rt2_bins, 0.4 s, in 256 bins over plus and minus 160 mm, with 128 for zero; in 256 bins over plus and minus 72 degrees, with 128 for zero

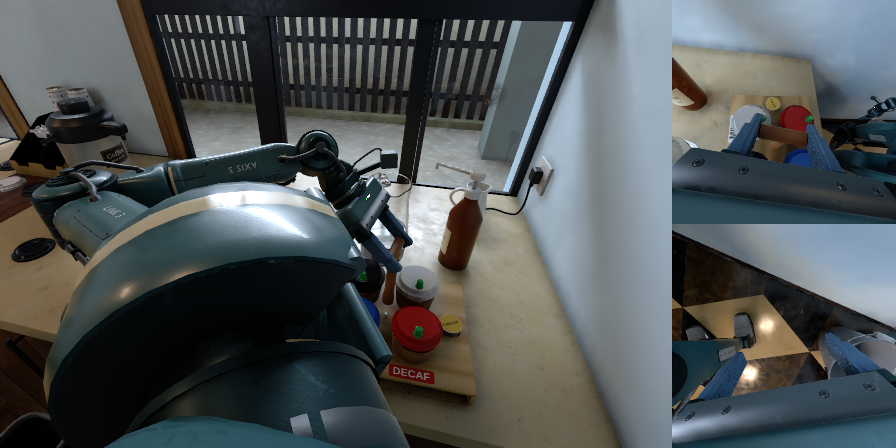R 91 -359 488, 0 -1 -100, 2 -100 1, 110. L 291 415 1071, 51 -50 -70, -70 -71 0, 59. Base. Head 70 36. Camera 59 82 1419, 28 76 -59, 94 -34 0

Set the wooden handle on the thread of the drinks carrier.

0 128 128 128 128 128 128 0 129 128 106 128 128 128 139 128 128 128 128 128
